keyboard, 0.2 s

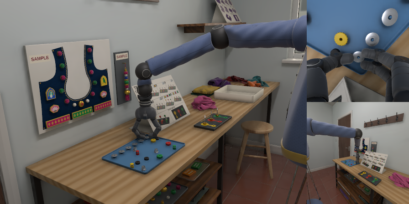R -56 565 1358, 0 100 0, -100 0 7, 14, tips 0 -20 159, 15 17 161, -15 17 161. Camera 581, -1 26 96, 100 4 0

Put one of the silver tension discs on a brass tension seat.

> x1 thumb 0 -1 -1 index 0 1 -1 middle 0 2 -1
